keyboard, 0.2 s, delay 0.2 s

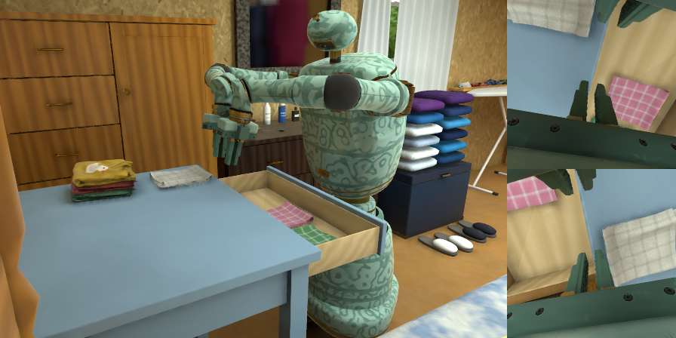R -113 307 1160, -11 98 -19, -85 -19 -50, 12. L -69 307 1076, -22 98 -2, 85 20 49, 12. Base. Camera 1204, 0 30 95, 100 1 0

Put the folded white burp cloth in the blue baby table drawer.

R> a28 f3 w5 z3 L> a30 f2 w7
